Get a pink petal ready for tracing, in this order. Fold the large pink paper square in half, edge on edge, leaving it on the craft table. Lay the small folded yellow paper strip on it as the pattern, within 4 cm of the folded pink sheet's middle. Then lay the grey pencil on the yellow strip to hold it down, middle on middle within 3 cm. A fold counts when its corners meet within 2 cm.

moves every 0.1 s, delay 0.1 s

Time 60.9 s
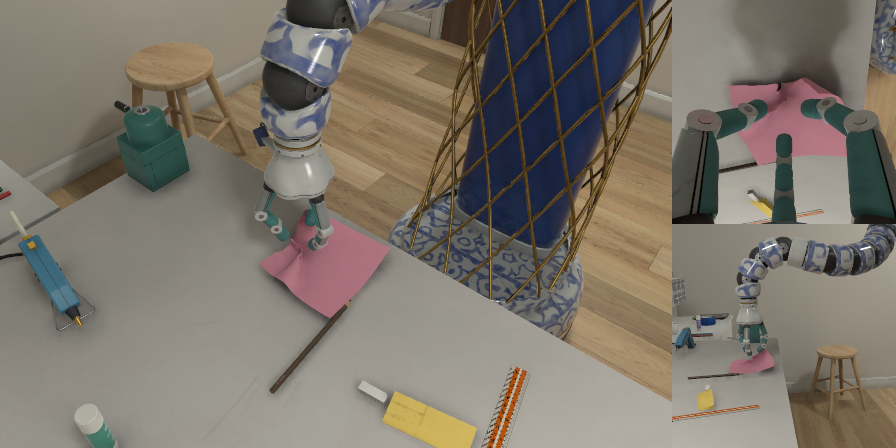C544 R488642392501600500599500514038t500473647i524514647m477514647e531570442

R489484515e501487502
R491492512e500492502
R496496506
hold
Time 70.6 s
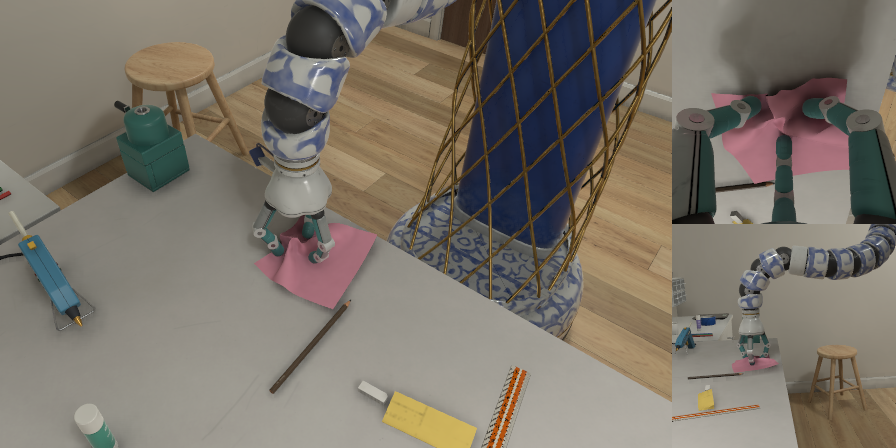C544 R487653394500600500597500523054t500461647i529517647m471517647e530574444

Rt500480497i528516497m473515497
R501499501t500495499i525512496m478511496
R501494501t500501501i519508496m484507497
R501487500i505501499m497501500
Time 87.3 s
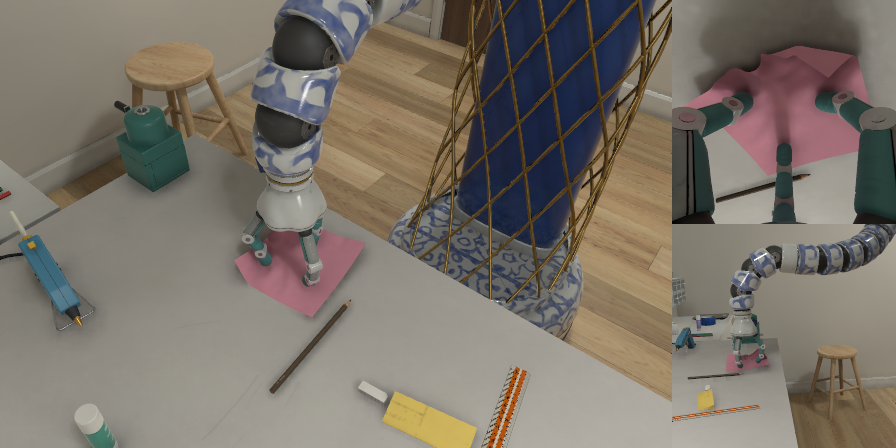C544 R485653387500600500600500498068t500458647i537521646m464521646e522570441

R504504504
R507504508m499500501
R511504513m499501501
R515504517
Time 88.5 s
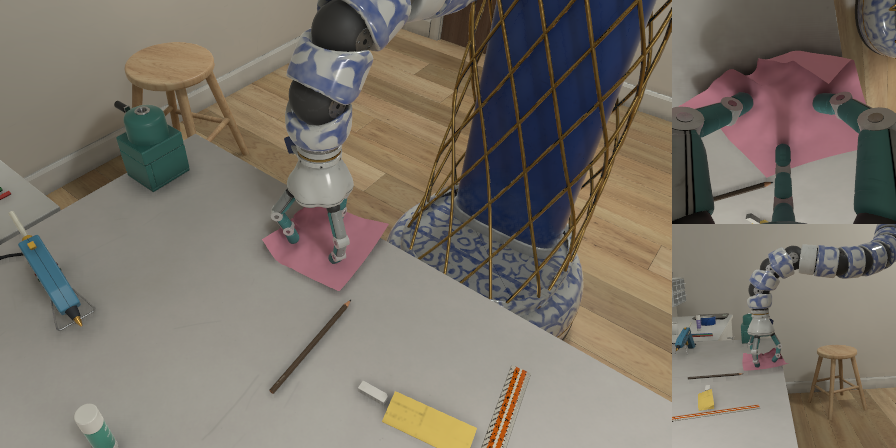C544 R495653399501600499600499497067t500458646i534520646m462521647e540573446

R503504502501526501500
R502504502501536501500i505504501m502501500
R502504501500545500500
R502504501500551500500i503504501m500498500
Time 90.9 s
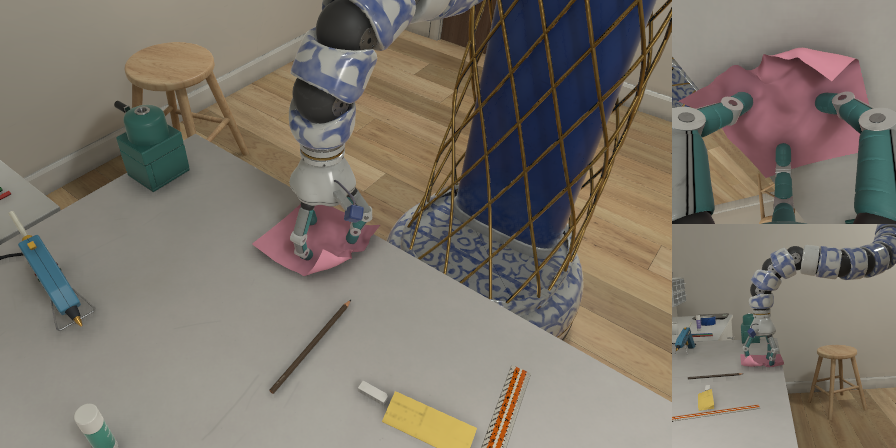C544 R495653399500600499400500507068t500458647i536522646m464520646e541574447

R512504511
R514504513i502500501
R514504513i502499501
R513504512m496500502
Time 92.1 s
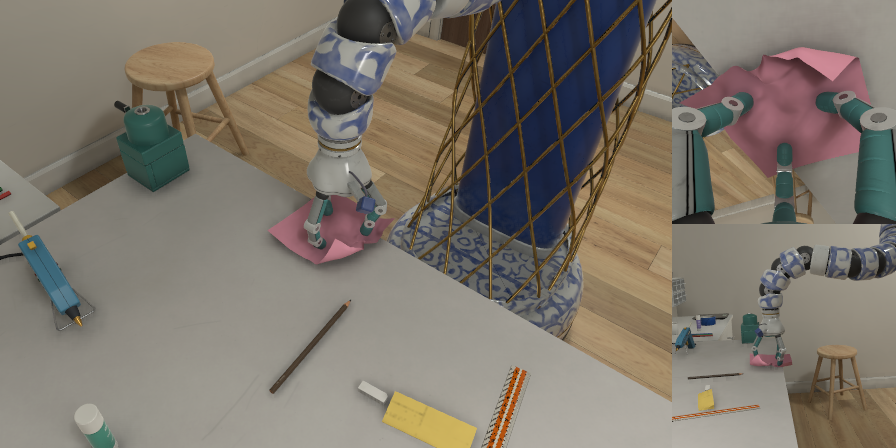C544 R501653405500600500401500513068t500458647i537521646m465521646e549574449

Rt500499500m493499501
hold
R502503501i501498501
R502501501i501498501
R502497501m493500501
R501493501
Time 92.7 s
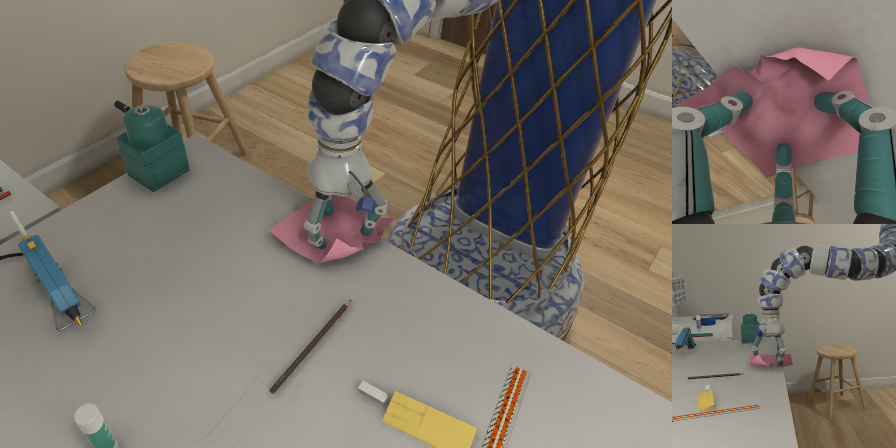C544 R501653405500600500401500513068t500457647i536521647m463520647e549574449

R501486501t500501500
R501479500i500501500m502501500
R501474500m505501499
R501471500i499502499m506500499
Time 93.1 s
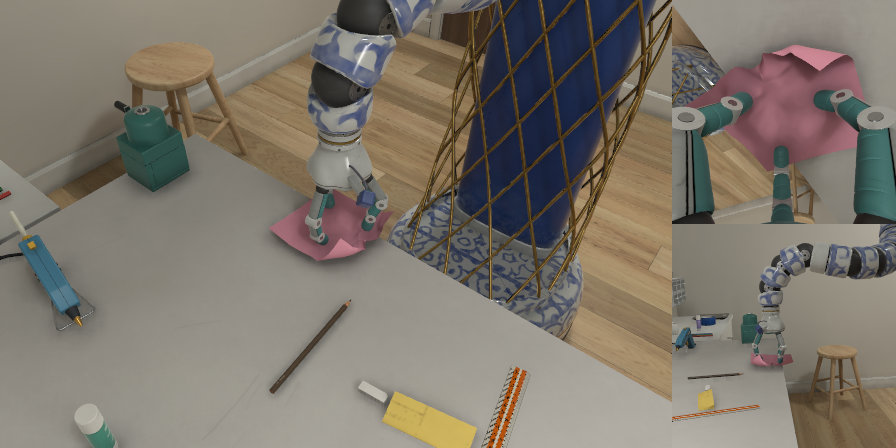C544 R501649405500600500401500513071t500458647i537519647m458521647e550572449

R501473499
R501477500
R501485500
hold
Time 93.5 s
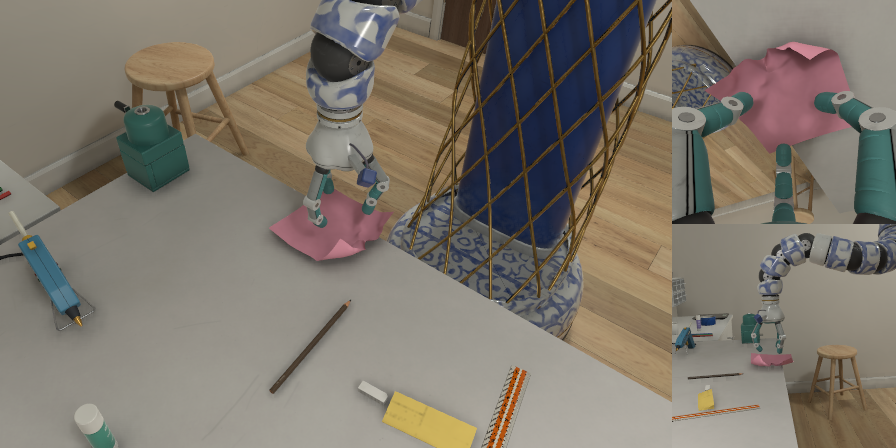C544 R501640405500600500401501513068t500458647i536521646m463521646e552567447

hold
hold
R501501500495495497500t500503500i498499500m502499500
R501501499491490493500t500512500i490494500m510494500e490508510
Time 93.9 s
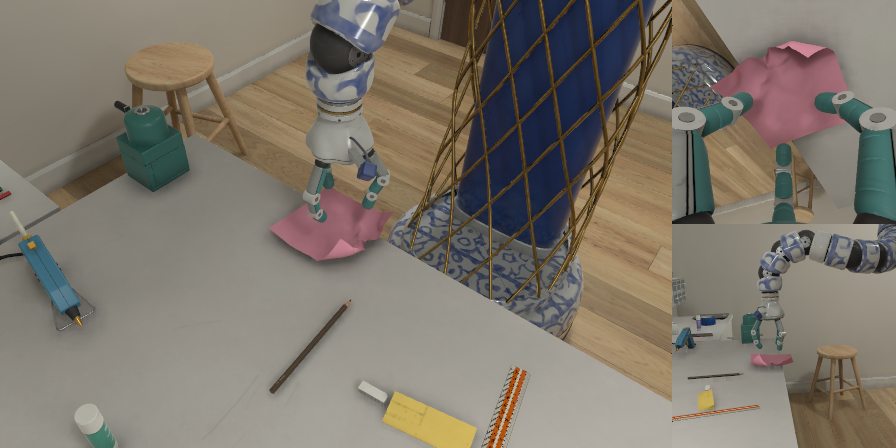C544 R501639405501600500401501513068t500458647i536521646m463521646e551567447

R500501499487487491500t500509498i489493498m511494498
R499500498486486490500t500504500i497498500m503499500
R499500497485486490500t500503500i497498500m504498500
R498500497485485490500t500513497i486492495m515492495
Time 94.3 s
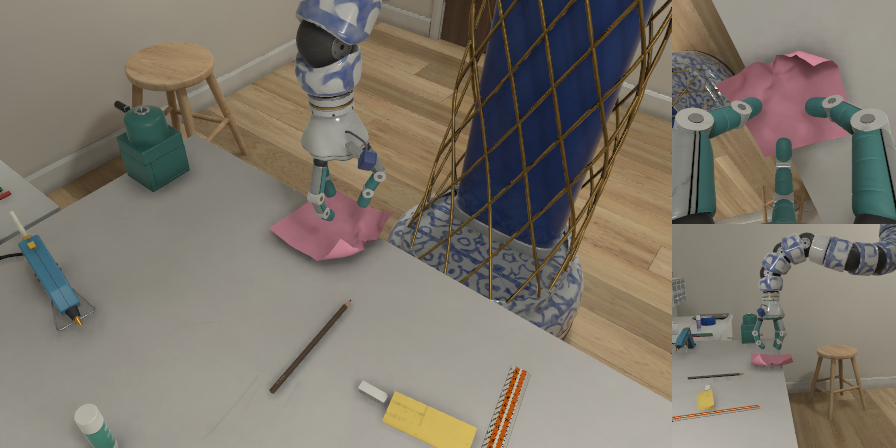C544 R502639404510599489401510500048t500467646i527516645m472516646e548569450

R499500498485485490500t500503500i498499500m503498500
R500500498485485490500t500511496i487492495m513492495
R500500498485485490500t500495502i506503503m494503503
R500500498485485490500
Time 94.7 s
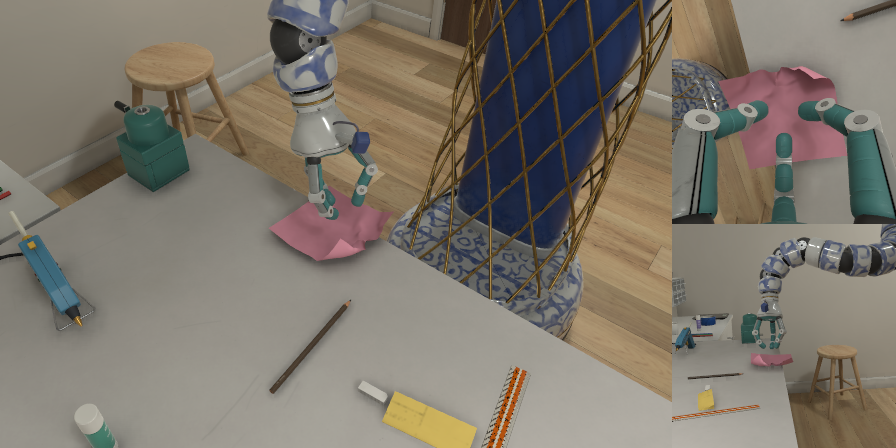C544 R501640403524594476404520481034t500474645i521512644m479512644e541571453

R499500497485485490500
R499502497486486491500
R499511496489489493500
R501520496493493495500
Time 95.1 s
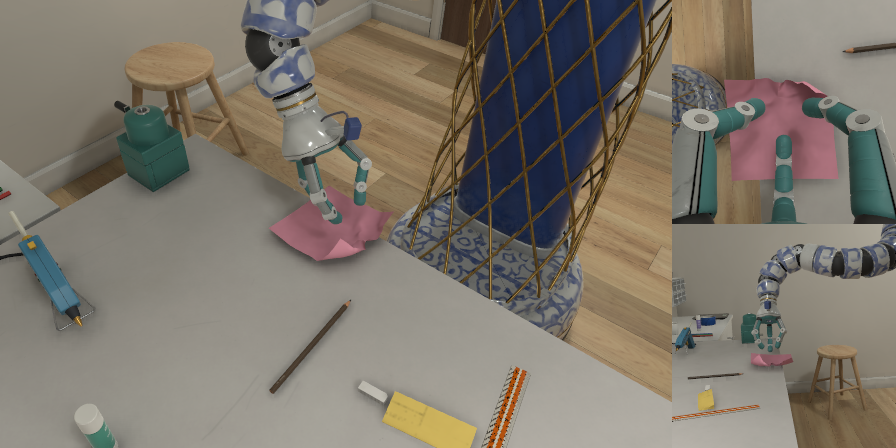C544 R501640401539586466411525462043t500470647i526514646m475514647e531573457

R502523497
R502521498
R502516498
R501511499
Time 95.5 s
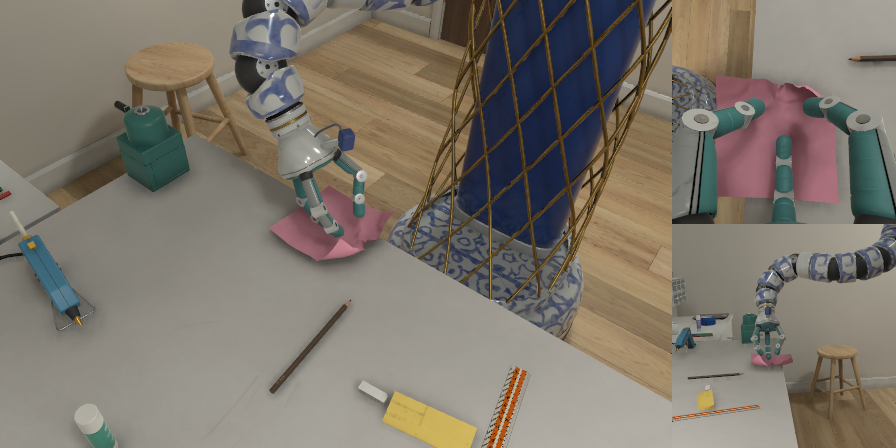C544 R502647400545582464415527455043t500470647i526515647m474515647e525579459

R501506500
hold
Rm499501500
hold
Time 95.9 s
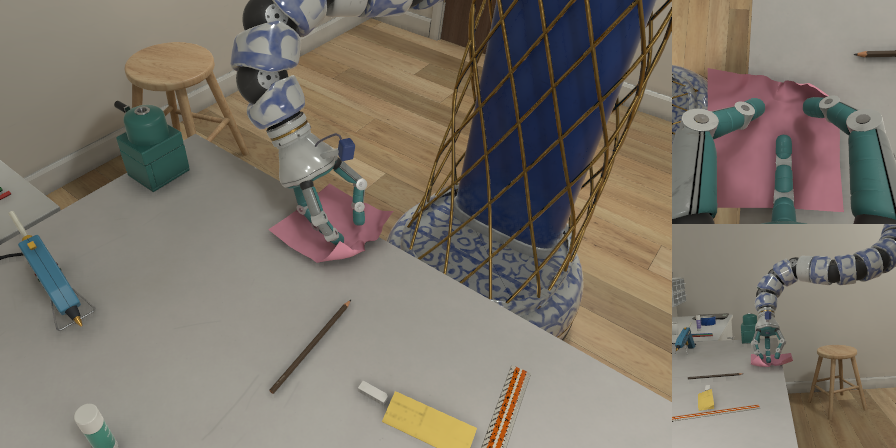C544 R502649400545582464415527455042t500470647i526515647m476514646e525580459

R501500500m497502501
hold
Rm496502501
hold
R502500499t500488500i510506500m484509501
R504499498502500501500t500482500i515509500m476514500
R505499496504500501500m473516500
R505500496506500502500m473516500
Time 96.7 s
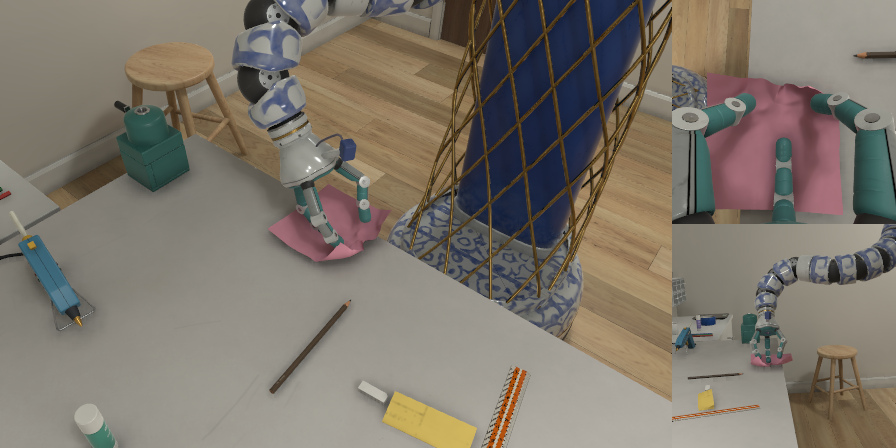C544 R502649399544582464415527455062t500457647i536520647m471517645e525579459

R505501495507500502500m474516500
R504502496507500502500m475515500
R505503495508500502500i501501500m475515500
R506504495510500503500m476515500
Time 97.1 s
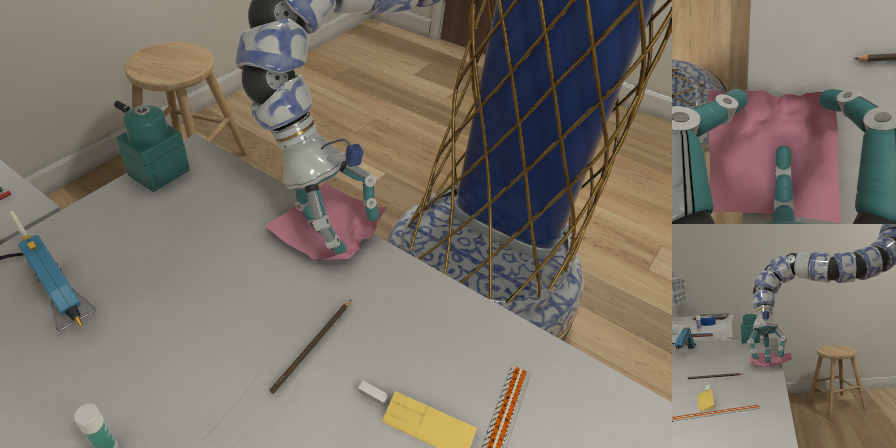C544 R503648398542586471414528457077t500453647i541523646m461522644e526577456

R507505494511499503500
R507506494513499504500
R506507494514500504500m479513500
R505508494514500504500m481512500
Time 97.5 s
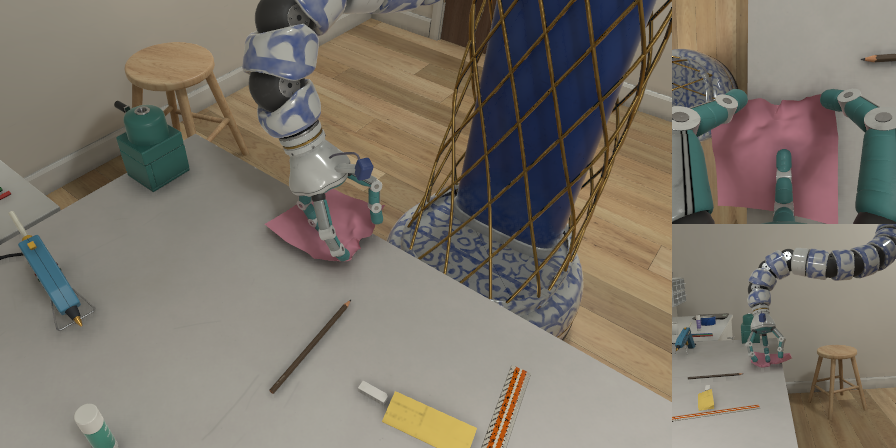C544 R504648396538591483413529461081t500452647i541524646m456525645e526575452

R505508495514500503500m482512500
R505508496513500503500m483512501
R504508497511500503500m485511501
R504509498510500502500m487510501
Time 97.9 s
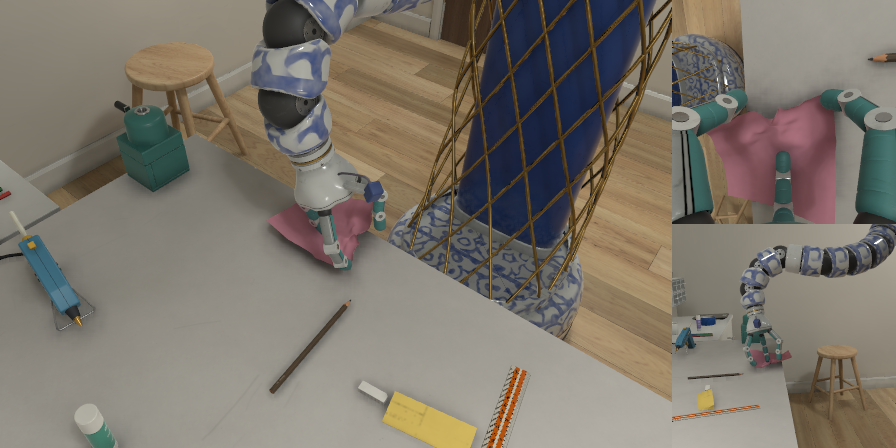C544 R505649394533594498411530465084t500452647i541524646m452526646e524572446

R503509499508500501500m489509501
R502508500506501501500m491508501
R502508501504501500500m493508501
R502507502m494507501
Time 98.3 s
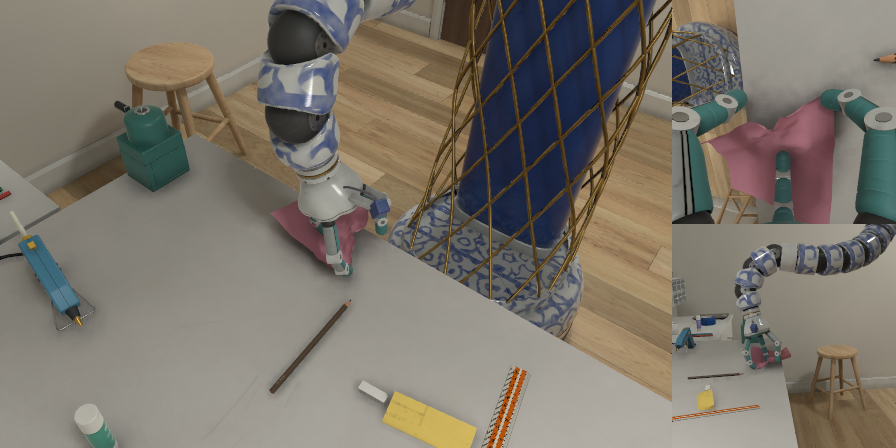C544 R506650393529595507410530468084t500452647i541524646m452527647e521570442

Rm495507501
Rm496506501
R502506503499500498500m497506501
Rm498505501
Rm499505501
Rm500505501
Rm501504501
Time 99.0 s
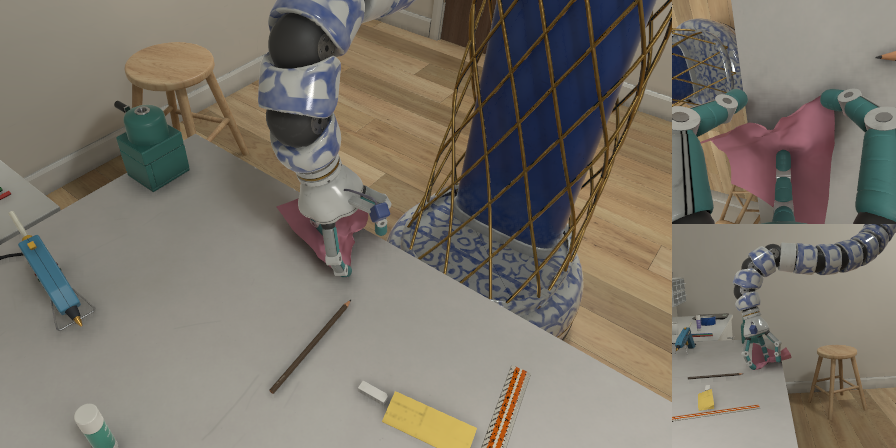C544 R505650394528596509410530469083t500452647i541524646m454526647e520570441

R503504502m502504501
R503501502m503503501
R503496501m503503501
R503491501m504502501
R502486501499501500500m504501500
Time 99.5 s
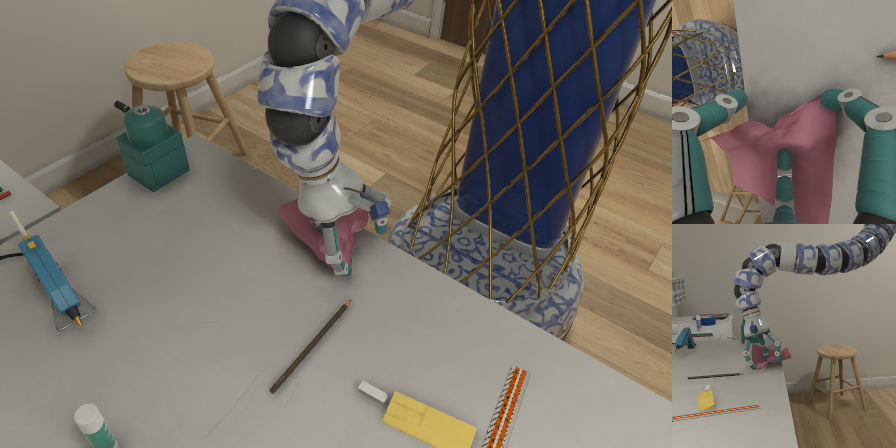C544 R505650394529595509410530469083t500452647i541524646m456528648e520570442

R500480504498504505500m502497499
R499477506498507510500m501496499
R499476508498509512500m500496499e547491501
R497476509499510514500e546489501
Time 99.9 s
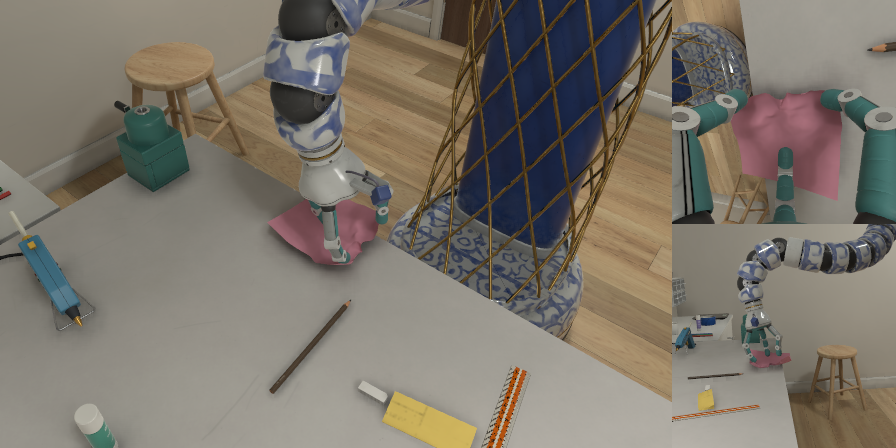C544 R505643395522597505406523474080t500452647i541524646m458525647e531568442

R496476509499510514500e544489502
R497477510499510514500e543491504
R497476510498510515500e542492504
R498479508499509513500e534494503
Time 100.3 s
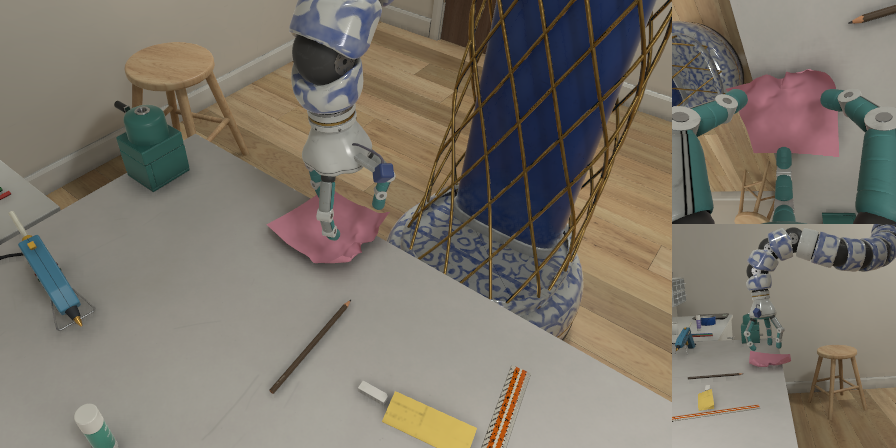C544 R503636398510600501402510484079t500452647i541524646m458524647e542565443

R499485505
hold
hold
hold
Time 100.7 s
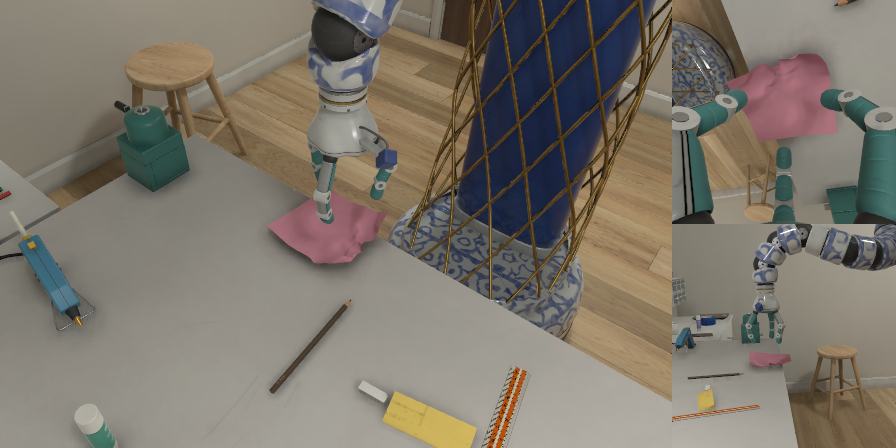C544 R502632400501600500400501490079t500452647i541524646m458524647e550563444

hold
hold
R502501503500492501500t500495500i504502500m496502500
R503503506500485502500t500483500i515508500m486508500
R504504507500479504500t500475500i523513500m477513500
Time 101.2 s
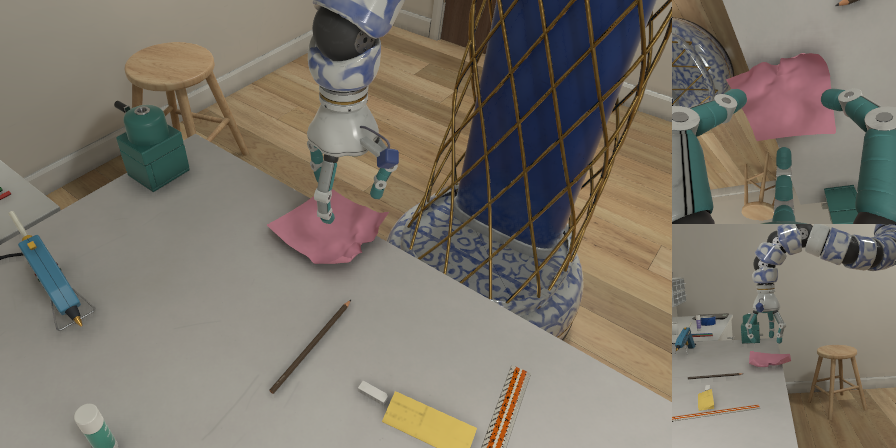C544 R502632400500600500401500486083t500450647i543525647m457525647e551563444

R505504508500477504500
R504504508500476505500t500487499
R504504508500476505500
R504503508501476505500t500498500
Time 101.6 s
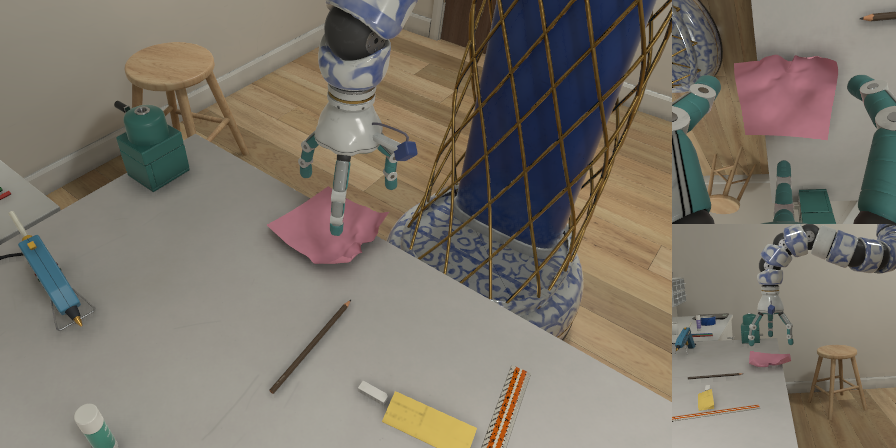C544 R503633402496600499408496462132t500426647i564537647m436537647e555566446

R505503508501476505500
R505503508500475505500
R505503509500475505500e515507511
R504503509500476505500e514506511
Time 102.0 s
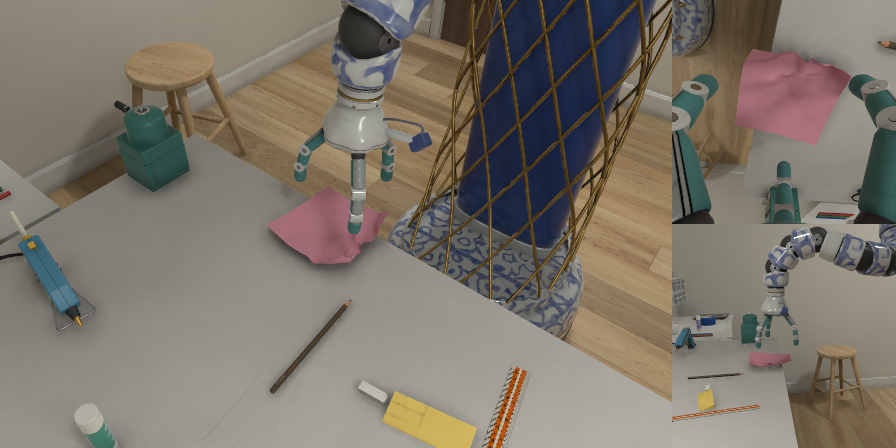C544 R504635405490599497425491435133t500425647i564537647m435537647e561569450

R505503508501476504500
R505503508500476504500
R504503508500476505500
R504503508500476505500e513506513
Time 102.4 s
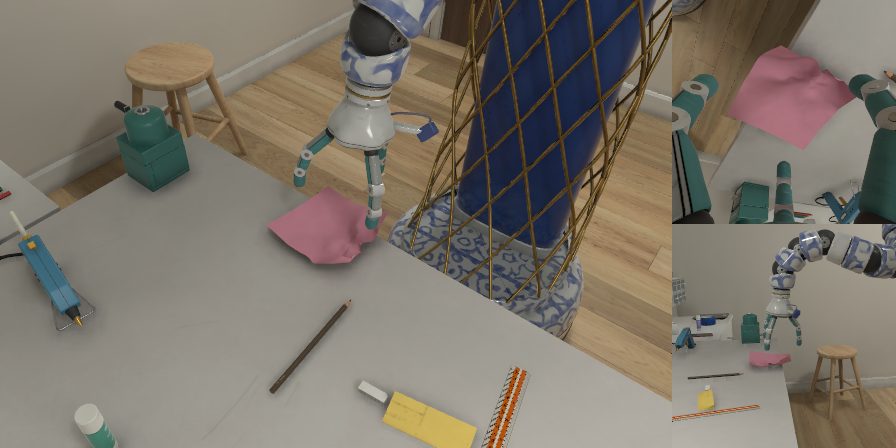C544 R505636407487599495443488419133t500425647i564537647m435537647e564571453

R504503509500476505500e514502512
R504503509500476505500e515498511
R504503509500477505500e514500512
R505503509501477505500e512503512
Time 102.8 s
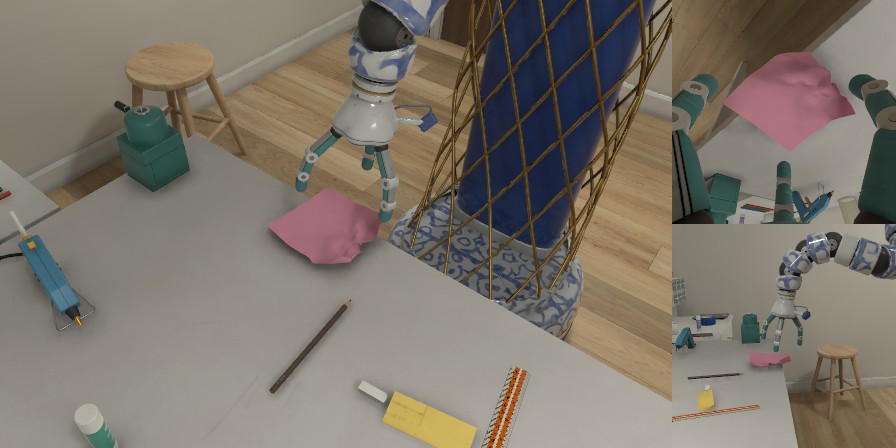C544 R506637410484598490468486406133t500425647i564537647m435537647e568572457

R504503508501476505500
R504503508500476505500
R503503508500476505500
R504503508500476504500
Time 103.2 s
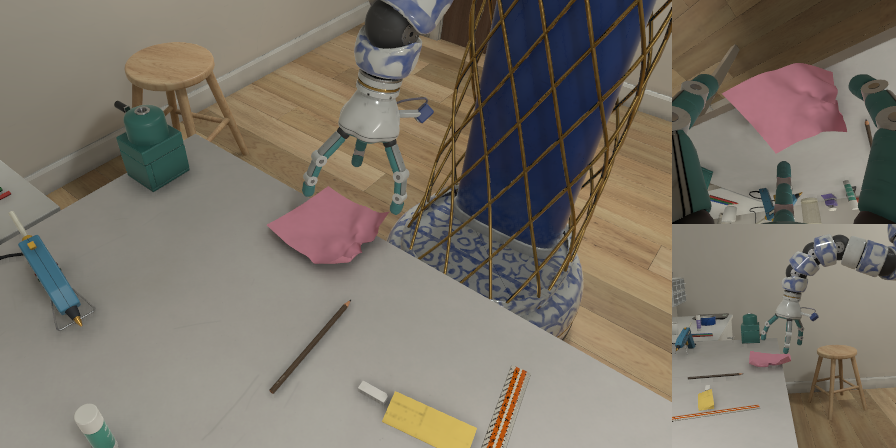C544 R507638412482597486495485401133t500425647i564537647m435537647e572573461

R504504508500476504500
R504506508500476504500
R503509507500477505500
R500519503497483507500e507515521
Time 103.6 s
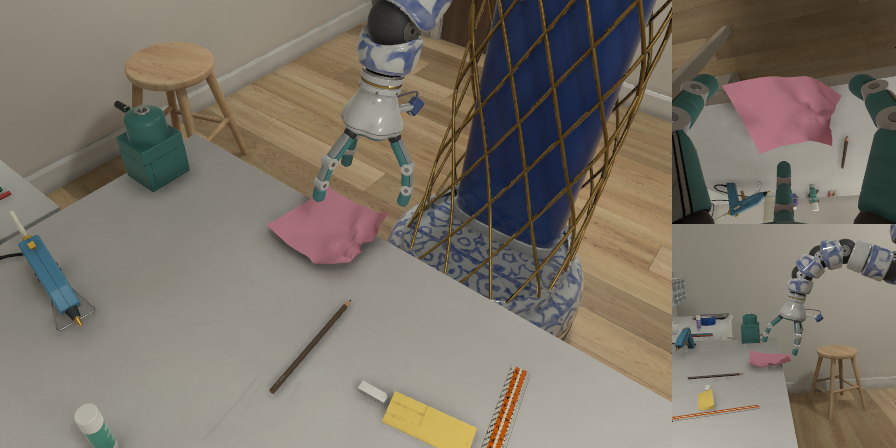C544 R508640415482597481522486404133t500425647i564537647m435537647e573577467

R498529499493490509500
R497533497491496509500
R497530497492499507500
R499519497494501505500
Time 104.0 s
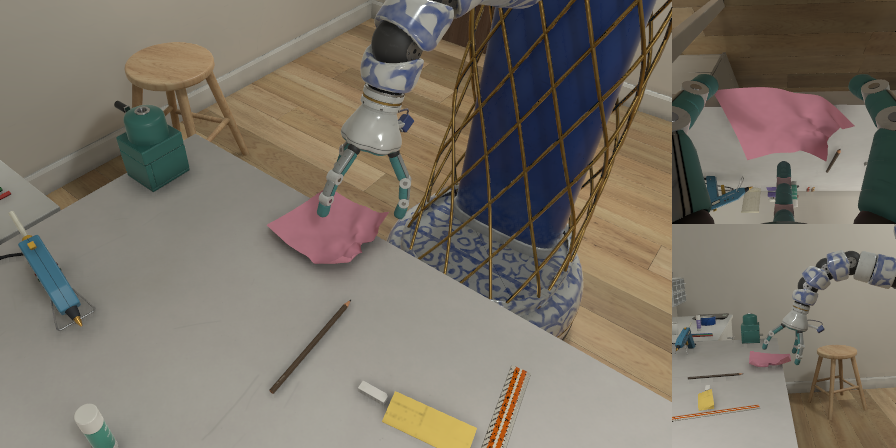C544 R507648414476593473535482408133t500425647i564537647m435537647e575583474

R500510498
hold
hold
hold
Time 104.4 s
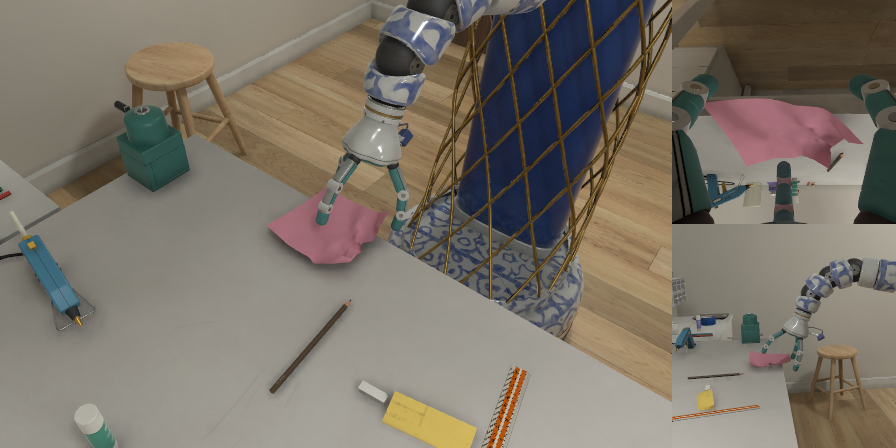C544 R507652414473591470535480409133t500425647i564537647m435537647e577586477

hold
R499506498
R498512497
R496516495
R495516495
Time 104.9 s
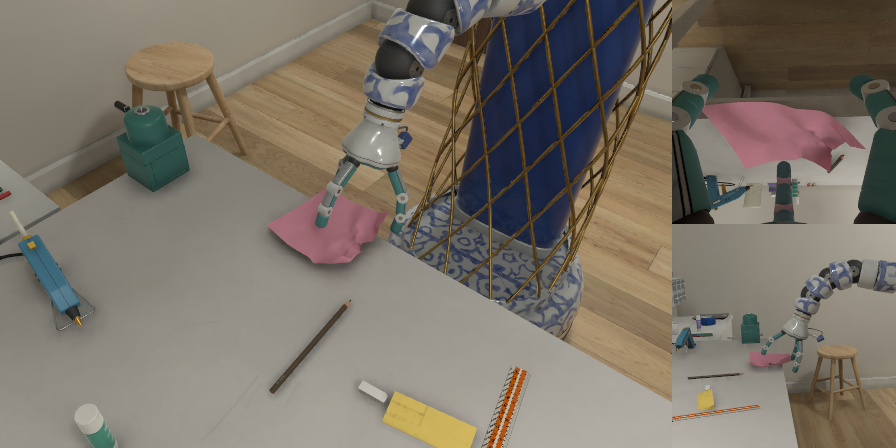C544 R506655413473591470535480408133t500425647i564537647m435537647e576588477

R495514495
R497513496
R498511497
R499509498
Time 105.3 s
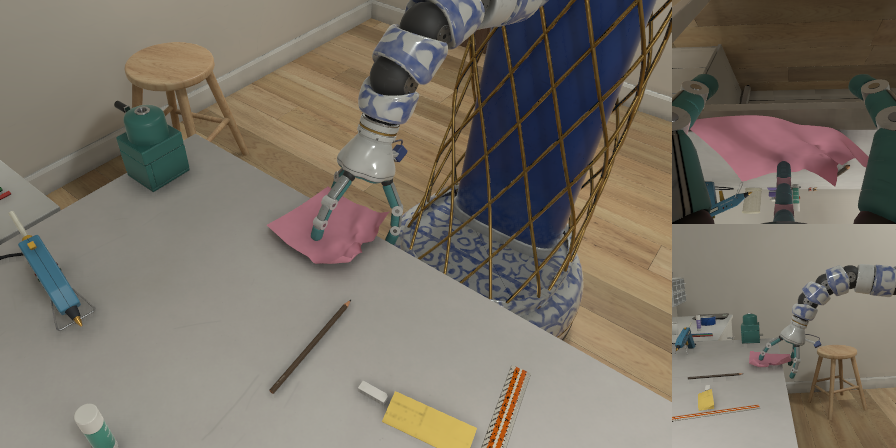C544 R504659411473591470535480408133t500425647i564537647m435537647e574590476

R499506498
hold
R500502499
Rm502499501
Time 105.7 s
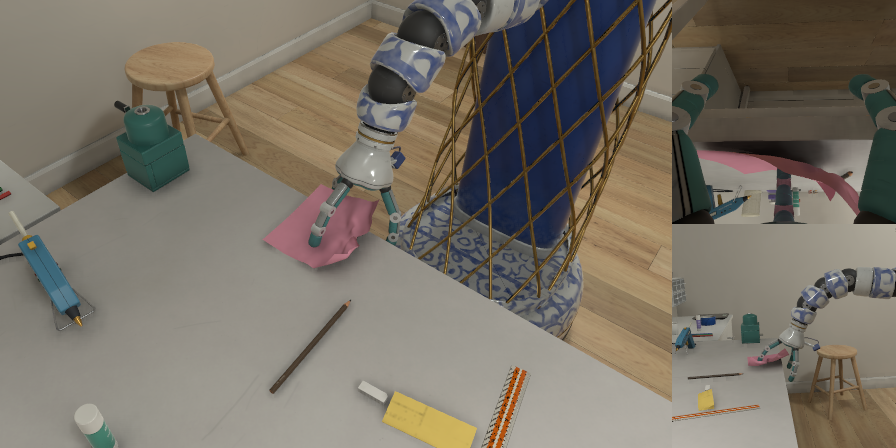C544 R504661411473591469535480409135t500425647i564537647m433538646e573591476

Rm503499501
hold
Rm505498502
hold
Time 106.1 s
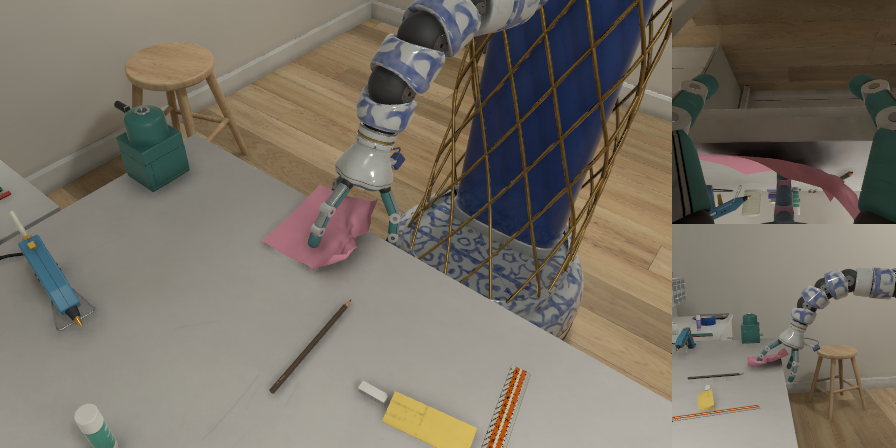C544 R504661411473591469535479409135t500425647i564537647m432539646e573591476

Rm505497502
Rm506497502
Rt500503500i497498500m507496502
R499500498t500505500i496498500m507496501
R498498497502499499500i496498500m506496501
R497497496502499498500i496498500m506496501
R497497496503500498500t500502500m507496501
R498497497503500497500
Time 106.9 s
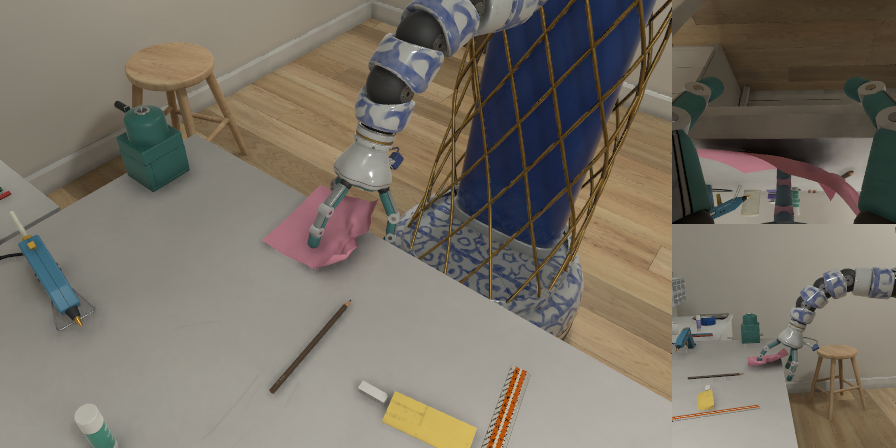C544 R503661410473591470535480409126t500430647i560535647m436537646e571591475

R499496498504500496500t500500501i496498501m506497502e491493487
R500496498505500495500t500512502i481489501m520488503
R500495498507500494500t500527501i464479497m538478500
R500495498508500493500t500536497i456475490m550471493
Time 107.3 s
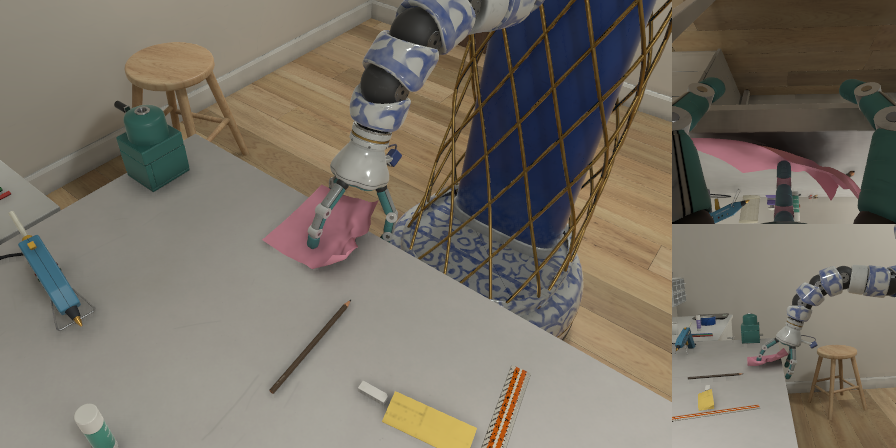C544 R503660410476593473535482408118t500433648i554531647m439535646e569589472

R501496500509500492500t500491498i515510499m500501500
R500499500510500492500t500477498i527520499m493505499
R499500499511500491500t500470498i536526498m487508499
R499497498511500491500t500489498i517512497m491505499
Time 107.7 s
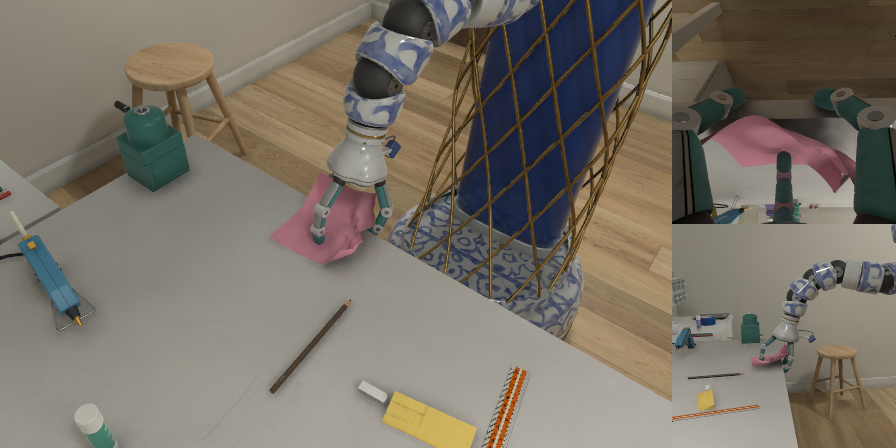C544 R503657410483597481534487407110t500437647i553529648m444533646e564587466

R499494497510500491500t500499500i502502499m496502500
R500494498509500491500i494498501
R499494499509500492500m501500501
R500495499508500493500t500501500m503498502e480489480
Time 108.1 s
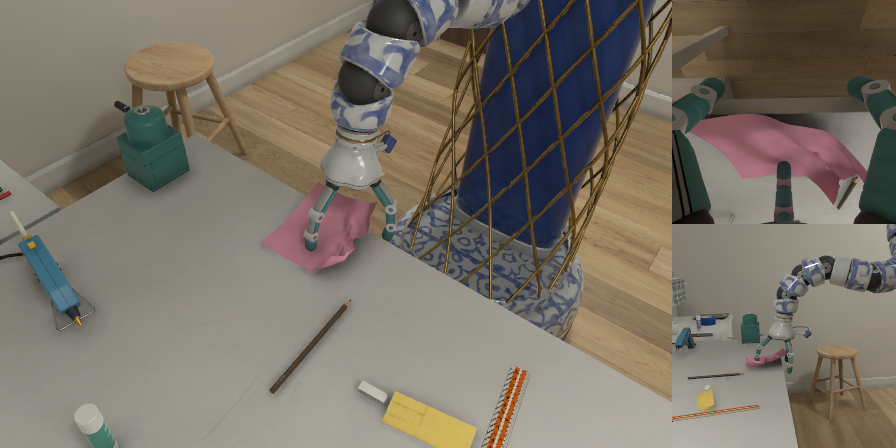C544 R503656409490599489533493406125t500432646i561535646m437537645e559585461

R499495498508500493500i498499501m504498502e481487481
R499496499507500494500t500509501i486492501m517490503e483487482
R499497500506500495500t500520501i473484500m530483502e486488485
R500499500504500496500t500529499i463479495m541476498
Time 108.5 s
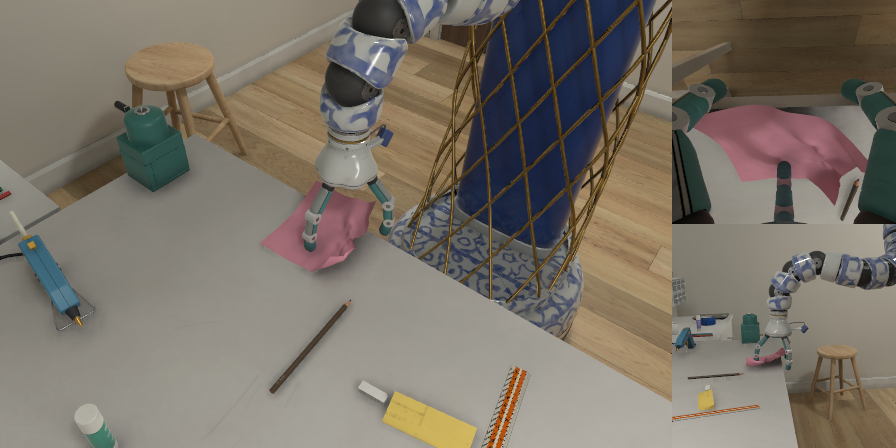C544 R502654409496600497532498405119t500434647i556533647m437537646e554581456

Rt500521498i475485496m534480498
Rt500510498i489495497m520488497
Rt500502499i496501499m505497499
R500502500i500504500m497502501
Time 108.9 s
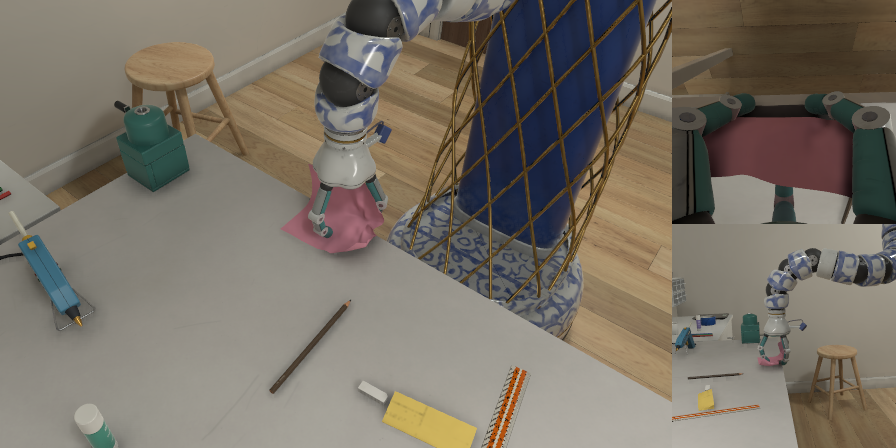C544 R503653409499600499533499405054t500461646i530513645m471517644e552579454

Rt500507500i494500500m501499501
Rt500506500i495501500m500499502
Rt500504500i496501500m499500502
Rt500501500i496501500
